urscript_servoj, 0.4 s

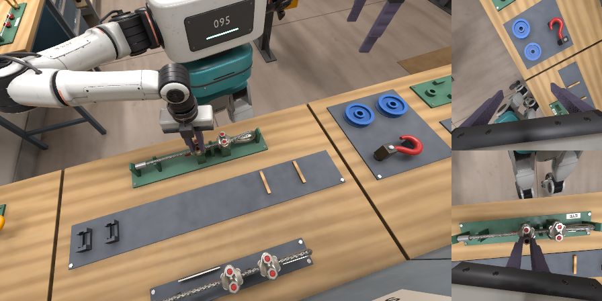R joints 113 51 -107 128 -78 82 -84, 345 -189 95, 0 0 -100, 37 93 0, 18. L joints 144 67 -105 111 -56 115 -70, 326 327 300, 0 0 -100, 88 -47 0, 128. Torso joints 344. Base. Camera 683 -216 646, -46 16 -87, 42 91 -5
servoj([1.9714, 0.8956, -1.8624, 2.2378, -1.3572, 1.4388, -1.4716]) # right
rq_move(218) # right
servoj([2.5165, 1.1616, -1.8350, 1.9288, -0.9838, 1.9990, -1.2144]) # left
rq_move(0) # left
set_torso([0.344])
set_base([0.000, 0.000, 0.0000])

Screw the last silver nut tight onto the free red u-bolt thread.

servoj([2.0275, 0.8837, -1.9233, 2.2395, -1.3400, 1.4029, -0.5764]) # right
rq_move(230) # right
servoj([2.5169, 1.1616, -1.8346, 1.9274, -0.9833, 2.0000, -1.2149]) # left
set_base([0.000, 0.000, 0.0003])
